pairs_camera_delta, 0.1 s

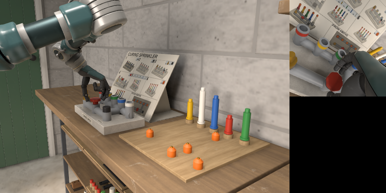R -200 4 963, 0 97 22, 89 -10 44, 47, tips 15 16 124, 24 78 125, 6 78 125, -10 41 63, -22 39 56. Base. Camera 322, 0 -97 -23

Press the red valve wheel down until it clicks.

position x=+0 y=-4 z=-1 grip=+1 thumb thumb_x=+0 thumb_y=+0 thumb_z=+0 index index_x=+0 index_y=+0 index_z=+0 middle middle_x=+0 middle_y=+0 middle_z=+0 ring ring_x=+0 ring_y=+0 ring_z=+1 little little_x=+1 little_y=+0 little_z=+1 | base forward=+0 left=+0 turn_left=+0.0
